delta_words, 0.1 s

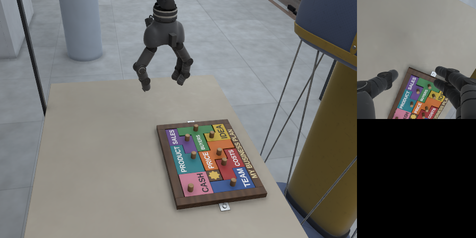R -16 470 790, 0 100 0, 85 0 52, 79, tips 0 -52 176, 15 50 178, -15 50 178. Camera 620, 4 61 79, 100 -6 0

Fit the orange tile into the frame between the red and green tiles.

R left 13 up 9 away 11 tipaway 0 open 1t500500500i500501500m500500500
